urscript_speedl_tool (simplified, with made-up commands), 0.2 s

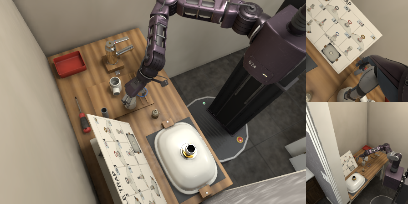R -25 855 431, 0 100 -1, -81 0 -59, 70, tips 12 -2 104, 20 81 105, 5 81 105, -8 34 55, -18 33 50. Camera 1021, 5 90 44, 100 -6 0

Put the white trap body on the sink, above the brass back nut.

speedl(in_tool([-0.289, 0.031, 0.065, 0.00, -0.01, 1.47]), a=5)
rq_move(32)
set_thumb([0.000, 0.000, 0.000])
set_index([0.000, 0.000, 0.000])
set_middle([0.000, 0.000, 0.000])
set_ring([0.000, 0.000, 0.000])
set_little([0.000, 0.000, 0.000])
